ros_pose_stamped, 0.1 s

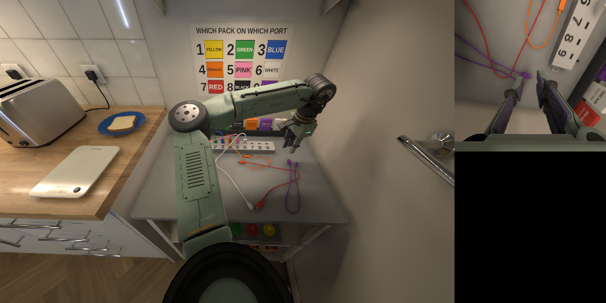R 695 -252 109, 12 -2 -99, 96 27 11, 24. Base. Head 1 45. Camera 238 1 529, 71 1 -70, 1 -100 0
pose: {position: {x: 0.6950, y: -0.2522, z: 0.1091}, orientation: {x: 0.604, y: 0.794, z: 0.031, w: 0.054}}
gripper: {position: 0.0240}
base: {forward: 0.0000, left: 0.0000, turn_left: 0.000}
head: {pan: 0.010, tilt: 0.777}

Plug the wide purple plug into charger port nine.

pose: {position: {x: 0.7004, y: -0.2697, z: 0.0936}, orientation: {x: 0.414, y: 0.909, z: 0.012, w: 0.050}}
base: {forward: 0.0001, left: -0.0001, turn_left: 0.000}
head: {pan: 0.008, tilt: 0.778}
